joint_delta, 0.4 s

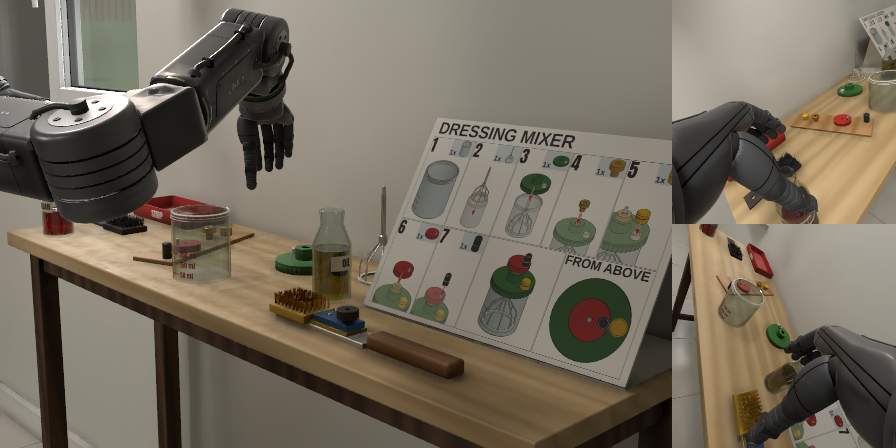R joints 47 84 -28 114 106 -69 -16, 447 -320 212, 6 6 -100, 70 70 9, 81, tips 13 -10 103, 18 89 104, 3 90 105, -11 90 102, -24 88 86. L joints 2 76 15 98 117 -66 -13, 468 381 190, 2 -51 -86, -90 36 -24, 76, tips 13 5 104, 18 -83 105, 3 -84 105, -10 -85 102, -24 -84 88. Torso joints 683. Base. Camera -256 -1255 394, 65 73 -21, 74 -67 1

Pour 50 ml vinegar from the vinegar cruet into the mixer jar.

R500500500500499500500500 L470433541413533508553501t500500500i500500500m500500500r500499500l500499500 B500500500
